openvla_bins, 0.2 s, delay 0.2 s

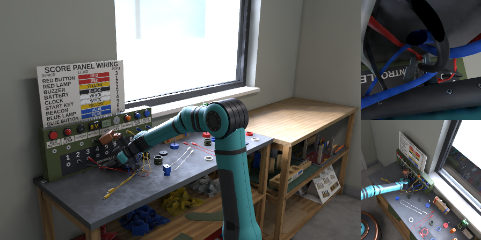R -355 220 1520, -83 54 16, 0 28 -96, 10. Camera 1508, 1 -96 -28

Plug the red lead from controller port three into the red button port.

151 113 111 128 133 130 0
